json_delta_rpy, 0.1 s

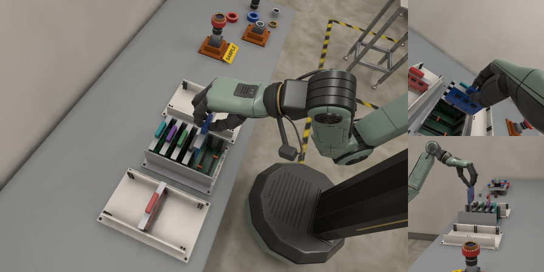R 558 297 230, 29 2 -96, 95 8 29, 8, tips 19 44 149, 27 71 149, 5 71 149, -16 67 145. Camera 470 584 698, 15 -47 -87, -89 -46 9

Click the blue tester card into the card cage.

{"arm": {"position": {"x": -1.6, "y": 1.1, "z": -5.7}, "grip": 0.00}}
